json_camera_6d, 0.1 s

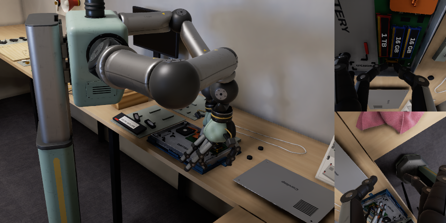R 149 153 1036, -2 91 41, -96 9 -26, 59, tips 0 -39 145, 23 102 129, 0 38 146, -23 103 129. L 204 132 1402, 16 94 30, 74 -31 59, 12, tips 0 17 145, 23 -91 138, 0 -12 146, -23 -90 138. Base. Camera 1532, 2 -91 -42
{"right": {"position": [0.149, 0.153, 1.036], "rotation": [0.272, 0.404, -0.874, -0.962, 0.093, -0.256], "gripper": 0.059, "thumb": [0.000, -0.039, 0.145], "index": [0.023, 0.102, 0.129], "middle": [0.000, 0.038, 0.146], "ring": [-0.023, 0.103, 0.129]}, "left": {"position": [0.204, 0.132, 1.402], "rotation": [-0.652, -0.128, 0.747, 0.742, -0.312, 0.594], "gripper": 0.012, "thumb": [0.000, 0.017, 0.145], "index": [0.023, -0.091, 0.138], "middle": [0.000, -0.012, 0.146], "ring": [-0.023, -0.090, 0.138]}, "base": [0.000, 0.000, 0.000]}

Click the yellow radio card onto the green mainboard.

{"right": {"position": [0.149, 0.153, 1.037], "rotation": [0.272, 0.402, -0.874, -0.962, 0.093, -0.256], "gripper": 0.061, "thumb": [0.000, -0.040, 0.145], "index": [0.023, 0.102, 0.129], "middle": [0.000, 0.038, 0.146], "ring": [-0.023, 0.102, 0.129]}, "left": {"position": [0.204, 0.133, 1.401], "rotation": [-0.653, -0.127, 0.746, 0.742, -0.304, 0.598], "gripper": 0.000, "thumb": [0.000, 0.015, 0.144], "index": [0.023, -0.091, 0.138], "middle": [0.000, -0.009, 0.145], "ring": [-0.023, -0.090, 0.138]}, "base": [0.000, 0.000, 0.000]}
